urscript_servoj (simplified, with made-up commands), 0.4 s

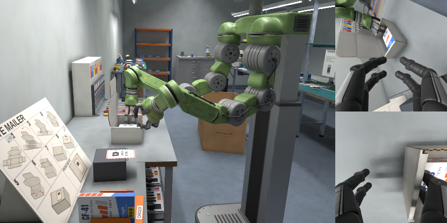R joints -2 19 38 58 119 146 39, 607 -186 41, 7 -4 -100, 10 99 -3, 96, tips 18 -56 147, 18 56 147, -18 56 147, -18 -56 147. L joints 25 -5 69 52 109 -133 -9, 568 195 163, 34 -77 -55, -40 41 -82, 28, tips 19 26 146, 18 -18 145, -18 -18 145, -18 18 145. Torso joints 625. Base. Camera 638 1260 478, -16 -95 -26, -99 16 3
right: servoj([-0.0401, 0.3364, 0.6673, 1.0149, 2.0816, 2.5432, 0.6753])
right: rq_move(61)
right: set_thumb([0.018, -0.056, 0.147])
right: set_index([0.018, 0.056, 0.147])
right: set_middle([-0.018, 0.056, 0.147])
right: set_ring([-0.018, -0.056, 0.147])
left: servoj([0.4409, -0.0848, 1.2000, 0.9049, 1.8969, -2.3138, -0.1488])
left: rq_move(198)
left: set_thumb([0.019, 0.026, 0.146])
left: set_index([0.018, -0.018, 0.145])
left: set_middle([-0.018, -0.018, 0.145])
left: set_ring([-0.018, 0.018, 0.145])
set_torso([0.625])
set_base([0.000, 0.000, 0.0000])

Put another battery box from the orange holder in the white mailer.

right: servoj([-0.0406, 0.3373, 0.6663, 1.0145, 2.0813, 2.5421, 0.6765])
right: rq_move(60)
left: servoj([0.7193, -0.1310, 1.1475, 0.8446, 2.0399, -2.1617, -0.1077])
left: rq_move(197)
left: set_thumb([0.019, 0.022, 0.147])
left: set_index([0.018, -0.022, 0.147])
left: set_middle([-0.018, -0.022, 0.147])
left: set_ring([-0.018, 0.022, 0.147])
set_base([0.000, 0.000, 0.0004])
